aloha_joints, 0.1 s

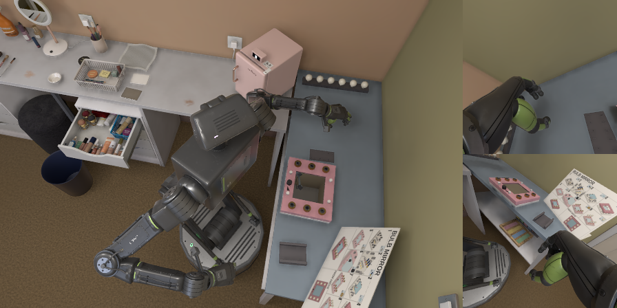R joints -40 56 21 135 86 -62 -24, 236 -244 119, -18 20 -96, 65 76 3, 26, tips 15 18 124, 15 75 126, 6 43 74, -10 40 66, -21 39 59. L joints -38 35 54 134 23 -80 36, 254 565 195, 10 23 -97, -65 -73 -24, 48, tips 15 -15 124, 24 -79 125, 6 -79 125, -10 -40 66, -22 -39 60. Torso joints 442. Base. Camera 406 -414 1441, -31 38 -87, 78 62 0
[-0.656, 0.608, 0.951, 2.344, 0.408, -1.404, 0.630, 0.50, 0.015, -0.015, 0.124, 0.024, -0.079, 0.125, 0.006, -0.079, 0.125, -0.010, -0.040, 0.066, -0.022, -0.039, 0.060, -0.701, 0.985, 0.375, 2.359, 1.497, -1.085, -0.427, 0.28, 0.015, 0.018, 0.124, 0.015, 0.075, 0.126, 0.006, 0.043, 0.074, -0.010, 0.040, 0.066, -0.021, 0.039, 0.059, 0.442, 0.000, 0.000, 0.000]

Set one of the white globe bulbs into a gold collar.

[-0.692, 0.543, 0.979, 2.294, 0.281, -1.360, 0.648, 0.51, 0.015, -0.015, 0.124, 0.024, -0.079, 0.125, 0.006, -0.079, 0.125, -0.010, -0.040, 0.066, -0.021, -0.039, 0.060, -0.701, 0.985, 0.375, 2.359, 1.497, -1.085, -0.427, 0.27, 0.015, 0.018, 0.124, 0.015, 0.075, 0.126, 0.006, 0.043, 0.074, -0.010, 0.040, 0.066, -0.022, 0.039, 0.059, 0.442, 0.000, 0.000, 0.000]
